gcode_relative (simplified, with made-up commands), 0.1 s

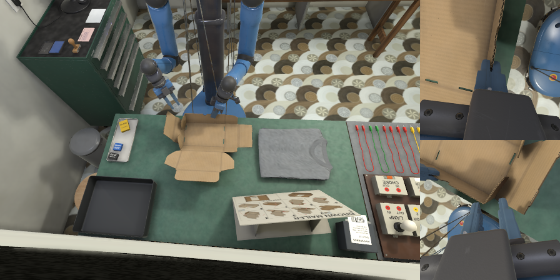R 423 -148 161, 34 43 -84, 60 -78 -16, 26. L 417 51 63, 21 -35 -91, -97 -1 -23, 3. Base. Camera 1070 141 1088, -44 -9 -90, -8 100 -6

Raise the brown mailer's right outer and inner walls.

T1 G91 G1 X-2.7 Y6.2 Z-2.5 A-3.0 B-1.7 C5.0 S26.0
T2 G91 G1 X0.0 Y0.0 Z0.0 A0.0 B0.0 C0.0 S0.0
